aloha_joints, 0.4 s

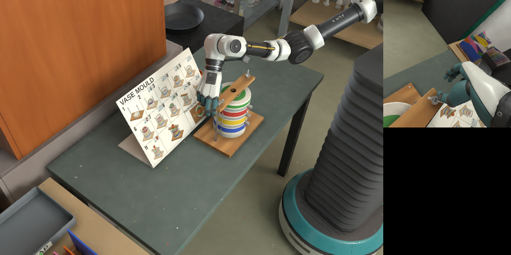R joints 51 22 61 42 -87 -44, 625 -350 233, 0 0 -100, 79 61 0, 37, tips 22 24 124, 24 75 125, 6 75 125, -10 40 66, -22 39 59. Torso joints 444. Base. Camera 1291 366 1148, -43 -54 -72, -79 62 0
[0.884, 0.377, 1.063, 0.727, -1.515, -0.767, 0.38, 0.022, 0.024, 0.124, 0.024, 0.075, 0.125, 0.006, 0.075, 0.125, -0.010, 0.040, 0.066, -0.022, 0.039, 0.059, 0.444, 0.000, 0.000, 0.000]

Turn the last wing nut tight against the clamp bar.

[0.774, 0.438, 1.236, 0.797, -1.556, -0.711, 0.42, 0.010, 0.019, 0.124, 0.024, 0.076, 0.126, 0.006, 0.075, 0.125, -0.010, 0.040, 0.066, -0.021, 0.039, 0.058, 0.444, 0.000, 0.000, 0.000]
